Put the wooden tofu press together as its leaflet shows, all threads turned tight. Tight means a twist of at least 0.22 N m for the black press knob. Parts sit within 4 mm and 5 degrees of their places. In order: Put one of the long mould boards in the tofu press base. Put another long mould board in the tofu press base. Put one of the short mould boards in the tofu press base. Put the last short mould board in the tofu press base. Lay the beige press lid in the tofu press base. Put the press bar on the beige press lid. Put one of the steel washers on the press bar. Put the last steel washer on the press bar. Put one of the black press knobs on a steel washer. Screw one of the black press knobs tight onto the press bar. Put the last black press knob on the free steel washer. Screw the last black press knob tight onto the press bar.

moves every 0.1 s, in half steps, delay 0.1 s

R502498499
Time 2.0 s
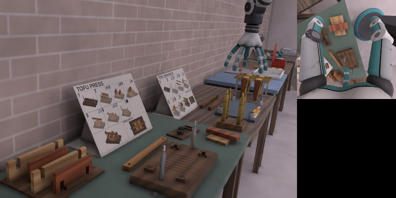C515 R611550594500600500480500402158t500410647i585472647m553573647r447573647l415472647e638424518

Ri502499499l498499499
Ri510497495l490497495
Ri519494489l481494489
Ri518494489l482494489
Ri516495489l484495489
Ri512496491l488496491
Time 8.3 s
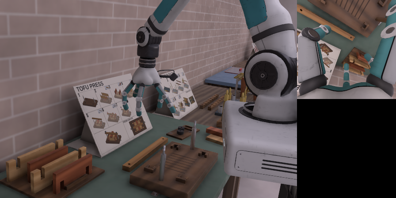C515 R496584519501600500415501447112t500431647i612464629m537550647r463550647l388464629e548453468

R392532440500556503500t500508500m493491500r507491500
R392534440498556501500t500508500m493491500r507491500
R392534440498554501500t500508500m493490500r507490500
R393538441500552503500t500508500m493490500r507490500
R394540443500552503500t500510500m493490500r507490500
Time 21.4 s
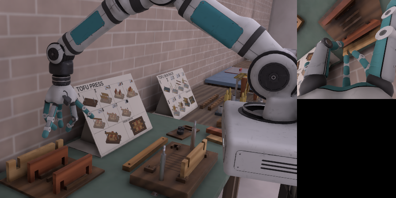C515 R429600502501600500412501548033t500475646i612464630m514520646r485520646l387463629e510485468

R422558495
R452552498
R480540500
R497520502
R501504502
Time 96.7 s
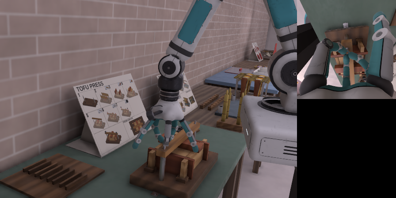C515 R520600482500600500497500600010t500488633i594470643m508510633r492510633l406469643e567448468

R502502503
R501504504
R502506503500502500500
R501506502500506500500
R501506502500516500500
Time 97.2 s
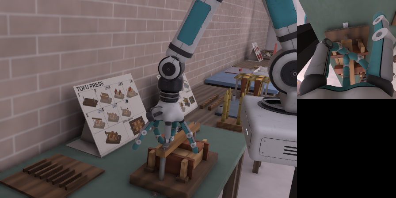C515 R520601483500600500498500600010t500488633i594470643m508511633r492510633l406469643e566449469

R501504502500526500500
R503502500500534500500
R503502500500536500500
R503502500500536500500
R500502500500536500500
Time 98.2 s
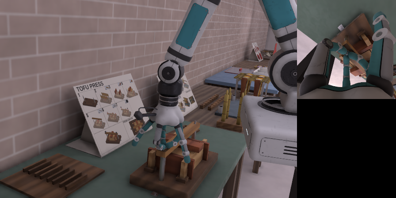C515 R520604482500600500552500585010t500488633i594470643m508510633r492510633l406469643e563450470

R502502503500504500500
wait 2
R503498500t500503498m498498498r502498498
Rt500501499m499499499r501499499
Rt500499500m500501500r500501500
Rm501501500r499501500
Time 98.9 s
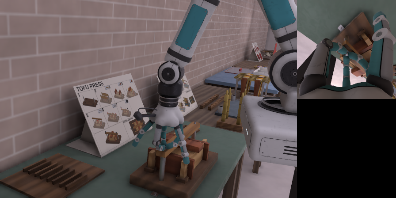C515 R520605483500600500554500584010t500487633i594470643m508510633r492510632l406469643e562450470

Rt500498500
Rt500496500i507498496m502503500r498503500l493498496
Rt500494500i513496492m503505500r497505500l488496492
Ri513496491l486495489
R501498502i510497492l489496491
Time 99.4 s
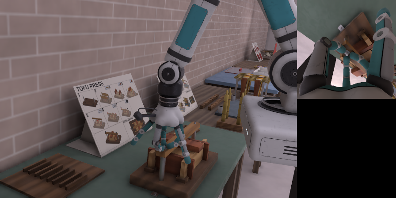C515 R520605483500600500554500584020t500481633i605466636m511515632r489515632l396466637e562450470

R502498503i507497494l492498493
Rt500499500i508497492
Ri508497493l497499497
Ri504499496
Ri504499496
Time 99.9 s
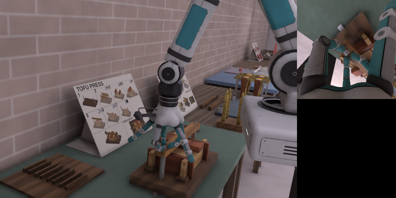C515 R520605483500600500554500584023t500480633i610464631m512516633r489516632l388464630e563450470

R503492500
R503478500
R505466506500502500500t500504500i503499497m498497500r502497500
R506458515500506500500t500502499m499499499r501499499l501500501
R513456538500514500500t500501500m499499500r500499500l499500500
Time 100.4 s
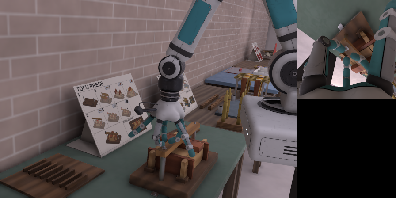C515 R520598484500600500556500583020t500482632i610464632m511515632r490515632l388463629e569447468

R521460566500524500500t500501500r500499500
R530470592500534500500t500502499i502499498m499498499r501498499l502501502
R535482610500542500500t500501500i503499497m499499500r501499500l500500501
R538492621500546500500t500501500
R538498623502546499500t500502499i500500499m498498499r502498499l503501503
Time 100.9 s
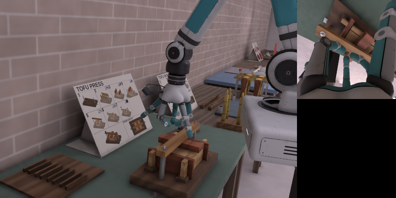C515 R527591506499600499577501564017t500483632i610464632m510514632r490513632l388463630e576446472

R539504622502546499500t500501500i503499497m500500501r500500501l500501500
R539508622502546499500t500500501l499500499
R538512621502546499500t500499501i506498494
R536516622502546499500i504499496l497498497
R538518621502546499500
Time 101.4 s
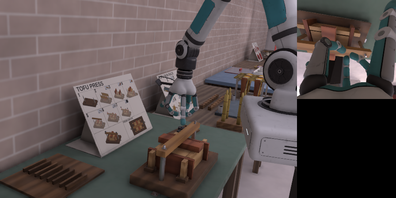C515 R537593539499600499597501525016t500484633i610464632m510513633r490513633l389464631e576450487

R538522621503546498500i504499496l498499498
R537526619503546498500i504499496
R536528617502546499500
R536532617502546499500
R537536616503544500500
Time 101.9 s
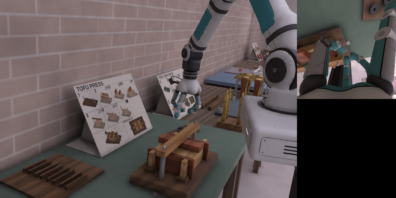C515 R547600571500600499598500482017t500484633i610465632m510513633r490513633l387463629e576460507

R536540615503544500500
R535544613502544499500
R533552607502542499500
R532560603503540500500
R529568590503536500500
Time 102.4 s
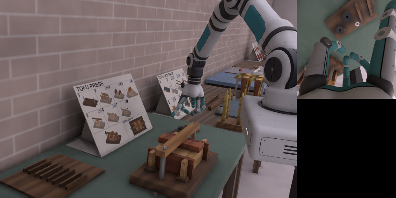C515 R558614605500600499581500441017t500484633i610465632m510513633r490513633l387463629e579484531

R522576571502528499500
R513570545502518499500
R505556521
R501534504503502500500
R500514497
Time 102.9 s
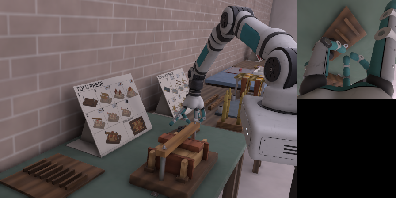C515 R561631616500600499571499430017t500484633i610465632m510513633r490513633l387463629e580502540

R500502497503500500500
hold
hold
R499510496
R498522494
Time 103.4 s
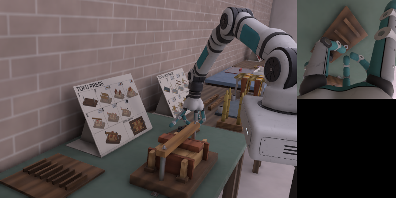C515 R561631616500600500571500430017t500484633i610465632m510513633r490513633l387463629e580502540

R498528494
R499526496
R500522497
R500518497
R502508499
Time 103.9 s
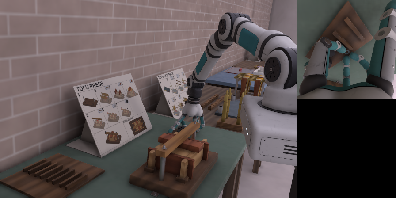C515 R561639615500600500571500430017t500484633i610465632m510513633r490513633l387463629e579508542

hold
hold
Rt500503500i503499497m498497500r502497500
Rt500505500m497496500r503496500
hold
R500500497t500505500m497496500r503496500
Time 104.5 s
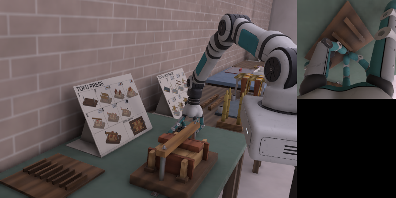C515 R561639615500600500571500430010t500487632i610465632m508511632r492510633l387463629e579508542

Rt500501499m500499499r501499499
Rt500503497i501499499m498497497r502498497l502501502
Ri498500502r502497496l505502505
Ri495501504r502498497l507503506
Ri494502505l507502506
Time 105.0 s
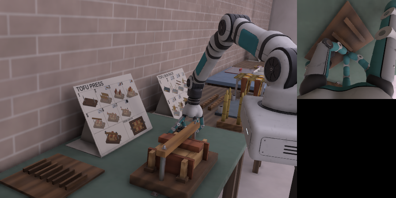C515 R561639615500600500571500430010t500487633i608465634m508511633r492510632l391465633e579508542

Ri495502504l506502505
Ri496502503l506502505
R500494497
R500486497i496501502
R502470499i496501503r502498499
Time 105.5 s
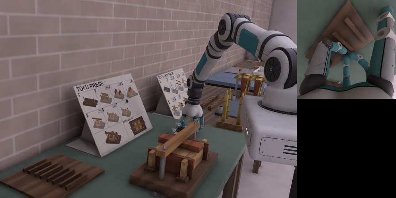C515 R561638615499600500571500430010t500487633i601467639m508511633r492510632l396467637e579507541

R502452499i495501503
R501436494500498500500
R500426483500496500500i499500501
R497418465500490500500i498501501
R495414439500482500500i499500500
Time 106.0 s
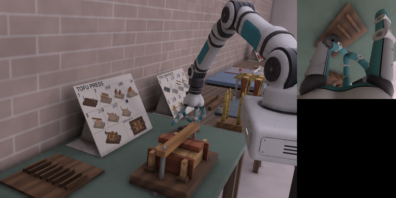C515 R561623613500600500573500432009t500487633i598468641m508511633r492510633l398467639e580497538

R493416419500476500500i501500499
R494424406499472498500i499500500
R492434397499470498500i498501501
R491442393497468500500
R489448389497466500500
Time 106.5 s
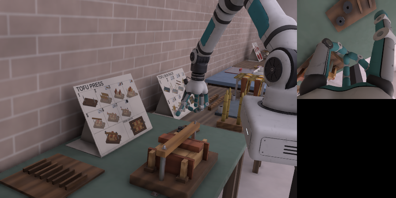C515 R558602586500600501589500454009t500487633i595469642m508511633r492510633l398467639e580467517

R489456387497466500500
R490466384498466501500
R491476385498466501500
R492492400499470498500
R492510421499476498500
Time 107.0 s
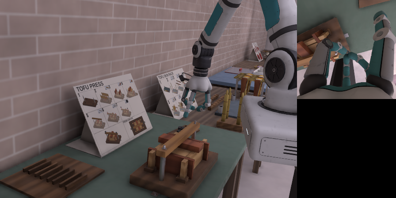C515 R555594559500600501598500482009t500487633i594469643m508511633r492510633l398467639e582454500

R494524447497484500500
R497530472498492501500
R500524490498496501500
hold
R502502499
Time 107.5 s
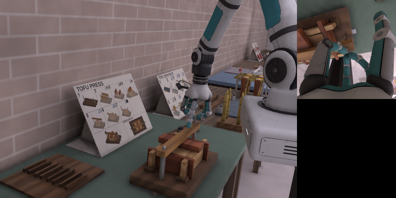C515 R554600549500600500600500492009t500487633i594469643m508511633r492510633l398467639e580453497

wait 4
R499498498
hold
hold
hold
R502500499
R502504499
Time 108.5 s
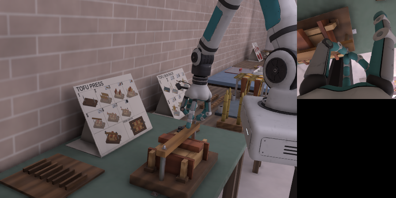C515 R554600549500600500600500492009t500487633i594469643m508511633r492510633l398467639e580453498

R502508499500502500500
R502506499500506500500
R502504499500514500500
R502504499500526500500
R500502500500534500500
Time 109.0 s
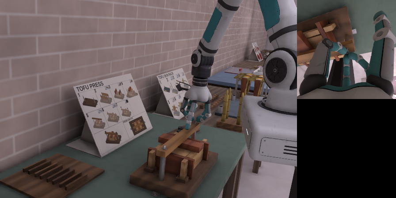C515 R554602549500600500599500484009t500487633i594469643m508511633r492510633l398467639e579454499

R500502500500538500500
R500502500500538500500
R502502499501536502500
R502502499501534502500
R502504499500530500500
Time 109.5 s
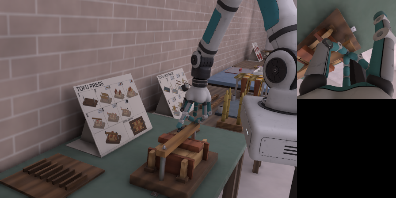C515 R554603549499600500587501451009t500487633i594469643m508511633r492510633l398467639e579455500

R500508500500524500500
R500508500502516499500
R502506499500508500500
R500502497500502500500
hold
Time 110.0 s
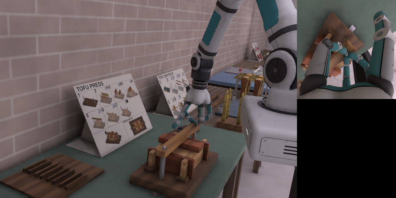C515 R554605549500600500578500438009t500487633i594469643m508511633r492510633l398467639e578456501

hold
Ri499500500m497498498r501497498
Rt500502499m499499499r501499499
R502498499t500501500i501500500m500499500r501500500
R502496499t500499500i501500500m501500500r500501500
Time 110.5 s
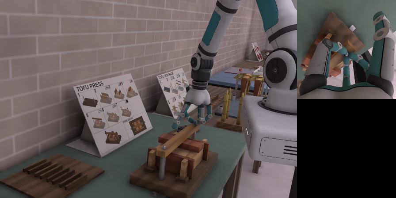C515 R554605549500600500578500438010t500487633i593470643m508511633r492510633l398467639e578456501

Rm501501500r499501500
Rt500498500m501502500r499501500
Rt500496500i507498495m502504500r497503500l496499497
R500498500t500493500i512496492m504506500r496506500l495498496
R500496500t500490500i513496491m506508500r494508500l492497493
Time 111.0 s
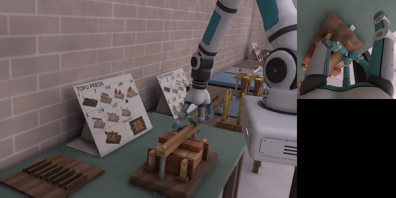C515 R554604549500600500578500438013t500485633i595469642m509512633r492512633l398467638e578455501

R502488499t500489500i511496492m507509500r493510500l493497493
R502480499t500488500i507497494m507510500r493510500l494498494
R502472499t500489504i505498495m507510504r493510504l494498494
R502468499t500490507m507510508r493510508l495499495
R502470499t500491510i503499497m507510512r493509511
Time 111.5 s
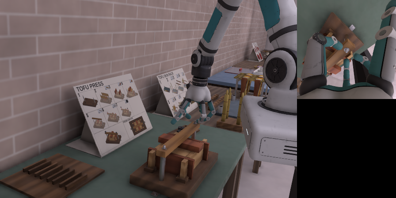C515 R554600549500600500578500438048t500467635i610464632m519526634r481526634l392465633e580453497

R502476499t500492508i502499498m504506508l498499498
R502486499t500495505m503504505r497504505l498499498
R502494499i504499496r499502503
Rl495499495
hold
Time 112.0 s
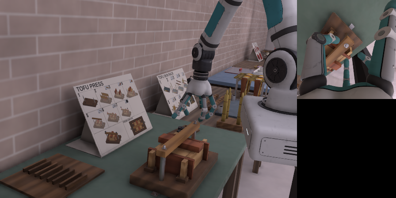C515 R554596549500600500578500438068t500458645i610464632m525535645r475534645l392465634e581451494

Rt500499501
hold
Rt500497501m501502501r498502500
Rt500486504m508511504r492511503
Rt500469505m518524505r483524504
Rt500463502m521529502r476533501
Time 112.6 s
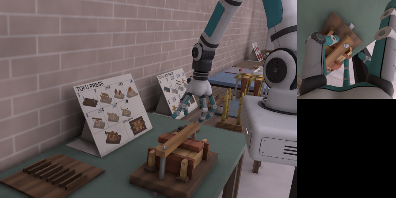C515 R554596549500600500578500438084t500449648i610464631m529541648r471540648l392465633e581451495

Rt500469498m520527498r482525499
Rt500481496m513517496r487517496
Rt500489497
hold
hold
